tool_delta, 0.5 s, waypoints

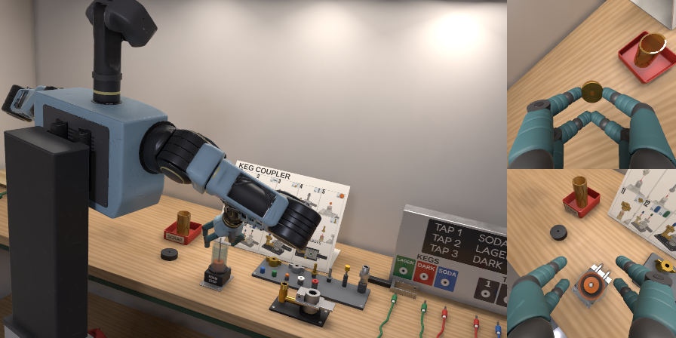R -23 728 1440, -22 77 60, 94 0 35, 66, tips 19 -41 131, 19 41 131, -19 41 131, -19 -41 131. L -324 705 1724, 24 82 52, 54 33 -77, 23, tips 19 20 131, 19 -19 130, -19 -6 126, -19 5 126. Base. Camera 1730, 4 33 94, 99 -11 0

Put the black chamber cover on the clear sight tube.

R581456506503500496505t500497500i500503500m500503500r500497500 L500500500500500500484t500482494i501527487m500512493r500488493 B500500500
